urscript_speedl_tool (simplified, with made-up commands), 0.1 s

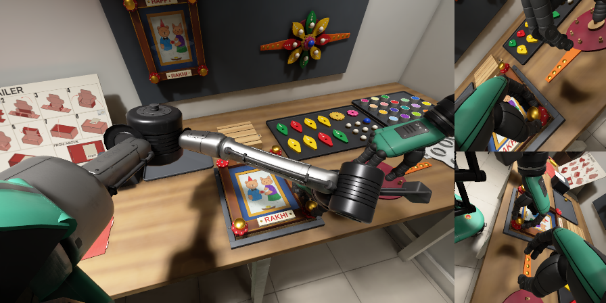R 313 360 288, 0 100 0, -99 0 10, 35, tips 15 22 124, 24 72 125, 7 72 125, -10 40 66, -21 39 60. L 172 419 259, -1 100 0, -6 0 -100, 20, tips 15 -28 125, 24 -62 125, 6 -63 126, -10 -42 58, -22 -41 52. Base. Head 30 35. Camera 481, -5 67 74, 100 7 0

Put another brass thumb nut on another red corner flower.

right: speedl(in_tool([0.000, 0.000, 0.000, 0.00, 0.00, 0.00]), a=5)
right: rq_move(161)
right: set_thumb([0.000, 0.000, 0.000])
right: set_index([0.000, 0.000, 0.000])
right: set_middle([0.000, 0.000, 0.000])
right: set_ring([0.000, 0.000, 0.000])
right: set_little([0.000, 0.000, 0.000])
left: speedl(in_tool([0.000, -0.001, 0.007, 0.00, 0.00, 0.00]), a=5)
left: rq_move(243)
left: set_thumb([0.000, 0.000, 0.000])
left: set_index([0.000, 0.000, 0.000])
left: set_middle([0.000, 0.000, 0.000])
left: set_ring([0.000, 0.000, 0.000])
left: set_little([0.000, 0.000, 0.000])
set_base([0.000, 0.000, 0.00])
set_head([0.00, 0.00])
